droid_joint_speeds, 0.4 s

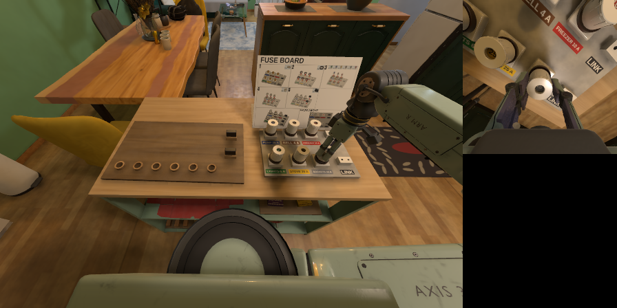R joints 97 109 -89 103 -72 86 147, 579 -341 92, 0 0 -100, 62 -78 0, 41. Torso joints 596. Base. Head 1 53. Camera 230 1 537, 60 1 -80, 1 -100 0

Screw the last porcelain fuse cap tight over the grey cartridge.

[0.00, -0.11, 0.09, 0.01, -0.09, 0.10, -1.27, 0.53, 0.000, 0.000, 0.000, 0.000, 0.00, 0.00]
